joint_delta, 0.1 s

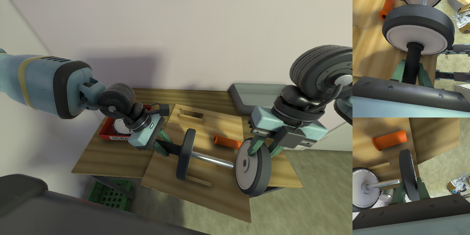R joints 131 44 -84 119 -70 99 -97, 409 -172 867, -20 2 -98, -10 -100 0, 28. L joints 149 45 -121 128 -68 38 -29, 406 82 803, -7 -55 -83, -100 9 2, 32. Torso joints 264. Base. Head 12 49. Camera 233 16 1161, 65 13 -75, 20 -98 0

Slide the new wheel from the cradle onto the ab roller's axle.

R495485498525496490533472 L498504502501503499495469 B500500500 E499500
